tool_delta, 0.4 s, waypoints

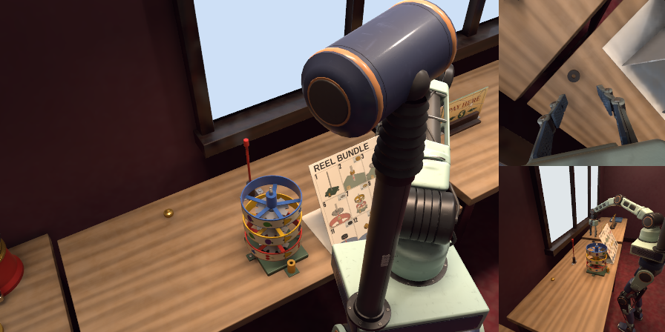R 369 1050 1281, -4 100 -1, -4 -1 -100, 70. Base. Camera 1166, -5 68 73, 100 7 0

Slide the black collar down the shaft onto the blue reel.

R530485553502505504500 B500500500
